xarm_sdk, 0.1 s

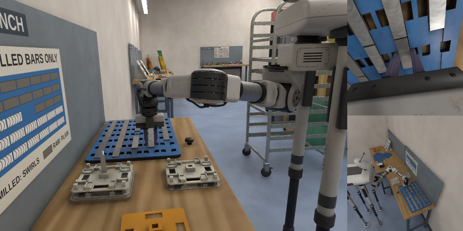R 727 -13 21, 0 0 -100, -96 -27 0, 25. Base. Camera 462 926 377, 17 -95 -24, -99 -17 -3
arm.set_servo_cartesian([727.1, -13.0, 21.0, 179.7, -0.2, -74.6])
arm.set_gripper_position(196)
base.move(0.0, 0.0, 0.0)

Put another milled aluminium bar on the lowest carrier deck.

arm.set_gripper_position(110)
